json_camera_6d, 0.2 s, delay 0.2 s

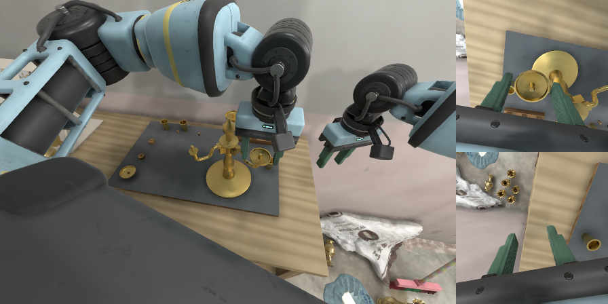R 274 24 463, 0 65 76, -97 17 -15, 45. L 72 9 385, 0 65 76, -98 -16 14, 58. Base. Head 26 50. Camera 496, 0 -65 -76
{"right": {"position": [0.274, 0.024, 0.463], "rotation": [0.227, 0.738, -0.635, -0.974, 0.171, -0.150], "gripper": 0.045}, "left": {"position": [0.072, 0.009, 0.385], "rotation": [-0.217, 0.745, -0.631, -0.976, -0.164, 0.142], "gripper": 0.058}, "base": [0.000, 0.000, 0.000], "head": [0.449, 0.869]}

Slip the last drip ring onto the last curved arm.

{"right": {"position": [0.274, 0.024, 0.463], "rotation": [0.228, 0.738, -0.635, -0.974, 0.171, -0.150], "gripper": 0.045}, "left": {"position": [0.072, 0.005, 0.380], "rotation": [-0.217, 0.744, -0.632, -0.976, -0.164, 0.142], "gripper": 0.058}, "base": [0.000, 0.000, 0.000], "head": [0.448, 0.869]}
